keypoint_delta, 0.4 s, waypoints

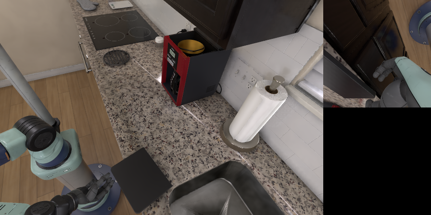R -174 710 229, 62 0 78, 0 100 0, 48, tips 15 15 124, 24 78 125, 6 78 125, -10 40 66, -22 39 60. Camera 719, 4 76 65, 100 -5 0

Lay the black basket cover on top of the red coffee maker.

R535500450482513514482486514t500507500i500492500m500494500r500500500l500500500
